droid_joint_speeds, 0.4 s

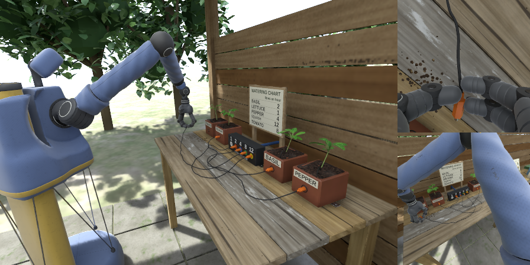R joints -35 135 19 105 -56 28 48, 710 -513 97, -1 0 -100, 5 100 0, 0, tips 0 -14 158, 15 6 159, -15 11 160. Torso joints 547. Base. Camera -627 -1304 524, 85 44 -29, 44 -89 -7

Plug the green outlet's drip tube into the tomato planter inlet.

[-0.20, 0.02, 0.09, -0.31, -0.04, 0.07, 0.55, 1.00, 0.000, 0.000, 0.000, 0.000, 0.000, 0.000, 0.000, 0.000, 0.000, 0.000, 0.000, 0.000, 0.000]
